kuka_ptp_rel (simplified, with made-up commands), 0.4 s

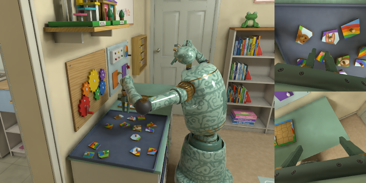R joints 100 96 -23 131 157 -132 88, 391 -397 298, 56 1 -83, 1 -100 0, 110. L joints 99 62 -68 112 139 -140 10, 521 340 83, 0 13 -99, -100 2 0, 26. Torso joints 129. Base. Camera -98 1433 686, 41 -85 -34, -90 -43 -1

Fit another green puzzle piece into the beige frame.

R: PTP_REL {A1 0.01, A2 0.01, A3 -0.13, A4 0.04, A5 -0.13, A6 0.13, A7 -0.08}
L: PTP_REL {A1 -7.89, A2 9.70, A3 8.67, A4 -4.88, A5 -5.15, A6 0.15, A7 -16.15}
